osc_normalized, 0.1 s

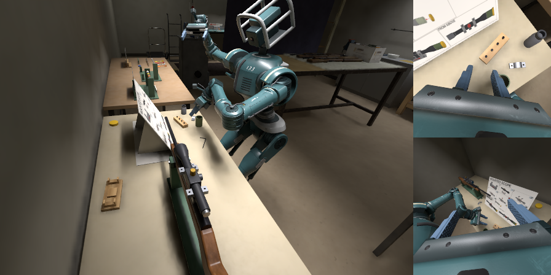R 342 -220 472, 46 81 -36, 85 -52 -8, 110. L 385 -27 111, 45 -30 -84, -69 -71 -12, 42. Base. Camera 692 961 629, -31 -77 -55, -94 33 7

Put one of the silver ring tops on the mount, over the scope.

[0.000, 0.000, 0.000, 0.000, 0.000, 0.000, -1.00, 0.000, 0.000, 0.000, 0.000, 0.000, 0.000, 0.24, -0.018, -0.022, -0.001]
